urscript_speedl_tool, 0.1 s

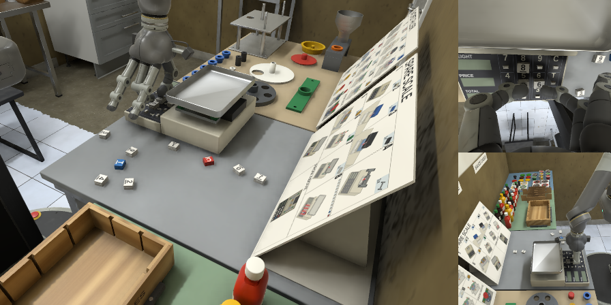R -165 413 724, -5 99 -9, -45 -10 -89, 21, tips 0 -23 158, 30 121 161, 0 21 160, -30 124 157. Camera 470, 4 63 78, 100 -7 0

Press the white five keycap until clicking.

speedl(in_tool([-0.001, -0.008, 0.049, 0.00, 0.00, 0.00]), a=5)
rq_move(221)
set_thumb([0.000, 0.000, 0.000])
set_index([0.000, 0.000, 0.000])
set_middle([0.000, 0.000, 0.000])
set_ring([0.000, 0.000, 0.000])
